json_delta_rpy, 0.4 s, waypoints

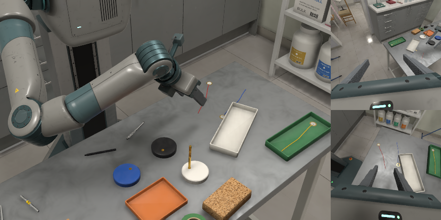R 540 90 86, -19 58 -79, 95 31 0, 60. L 445 555 290, 74 -26 -63, -28 -96 7, 128. Camera 1274 -469 817, -64 41 -65, 54 84 -1

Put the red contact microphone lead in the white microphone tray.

{"right": {"position": {"x": -4.5, "y": 12.3, "z": -16.3}, "grip": 0.18}, "left": {"rotation": {"roll": 0.1, "pitch": -0.1, "yaw": 0.0}}}
